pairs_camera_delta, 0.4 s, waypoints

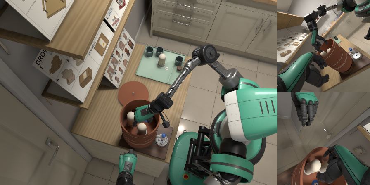R 18 159 1241, 0 44 90, -97 21 -10, 37, tips 14 10 124, 15 82 126, 6 43 71, -10 40 62, -22 40 56. L -41 320 1142, -11 15 98, -24 95 -17, 24, tips 15 -27 124, 23 -67 125, 6 -66 125, -10 -40 66, -22 -40 59. Base. Camera 1556, 0 -43 -90

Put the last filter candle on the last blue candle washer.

R: position x=+23 y=-86 z=+18 rotation rx=+0.4 ry=-0.6 rz=-1.9 grip=+2 thumb thumb_x=+0 thumb_y=+0 thumb_z=+0 index index_x=-1 index_y=+1 index_z=+0 middle middle_x=+0 middle_y=+0 middle_z=+4 ring ring_x=+0 ring_y=+0 ring_z=+2 little little_x=+0 little_y=+0 little_z=+2 | L: position x=+0 y=+0 z=+0 grip=-1 thumb thumb_x=+0 thumb_y=-1 thumb_z=+0 index index_x=+0 index_y=+0 index_z=+0 middle middle_x=+0 middle_y=+0 middle_z=+0 ring ring_x=+0 ring_y=+0 ring_z=+0 little little_x=+1 little_y=+0 little_z=-1 | base forward=+0 left=+0 turn_left=+0.0
